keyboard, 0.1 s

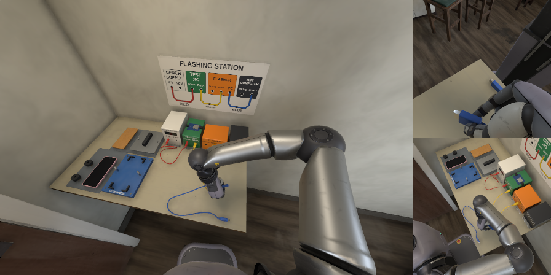R 64 536 217, 35 83 44, 13 42 -90, 2, tips 13 28 104, 14 47 105, 5 37 56, -8 35 49. Base. Camera 622, 0 75 67, 100 0 0

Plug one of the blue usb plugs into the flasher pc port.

> w16 i4 q4 j3 x2
